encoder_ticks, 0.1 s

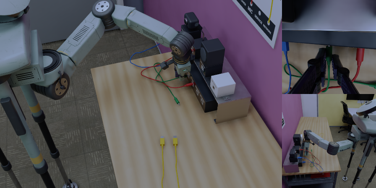R joints -46 107 90 101 89 99 125, 751 26 45, 10 31 -94, 3 -95 -31, 11. Torso joints 579. Base. Camera 388 -1043 1081, 12 69 -71, 97 -23 -6
1523,3268,3066,3199,3056,3170,3475,11,579,0,0,2048

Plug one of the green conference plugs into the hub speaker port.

1531,3266,3070,3183,3061,3167,3483,0,579,0,0,2048
